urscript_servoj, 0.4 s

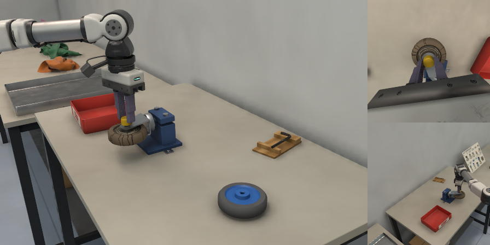R joints -5 93 88 57 88 94 129, 851 -262 119, -1 0 -100, 0 100 0, 27. Torso joints 671. Base. Camera 315 -1000 473, 65 65 -39, 69 -72 -4
servoj([-0.0904, 1.6227, 1.5361, 0.9876, 1.5414, 1.6346, 2.2432])
rq_move(193)
set_torso([0.671])
set_base([0.000, 0.000, 0.0000])

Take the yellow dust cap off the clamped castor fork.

servoj([-0.1609, 1.6684, 1.5073, 1.0535, 1.5079, 1.6743, 2.0782])
rq_move(255)
set_base([0.000, 0.000, 0.0001])
